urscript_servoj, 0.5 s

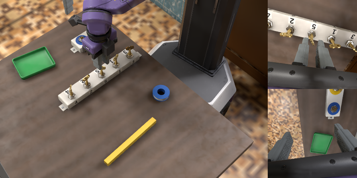R joints 133 39 42 94 97 87 -169, 536 -240 962, 0 0 -100, 0 100 0, 94. L joints 119 -15 26 55 5 -77 140, 592 -8 894, 0 0 -100, -100 9 0, 20. Torso joints 692. Camera 1148 534 1870, -46 -34 -82, -62 78 2
servoj([2.3182, 0.6779, 0.7406, 1.6417, 1.6911, 1.5167, -2.9478]) # right
rq_move(0) # right
servoj([2.0809, -0.2685, 0.4498, 0.9633, 0.0839, -1.3406, 2.4400]) # left
rq_move(200) # left
set_torso([0.692])

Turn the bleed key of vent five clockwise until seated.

servoj([2.0596, -0.3283, 0.3413, 0.9433, 0.1941, -1.3007, 2.9191]) # left
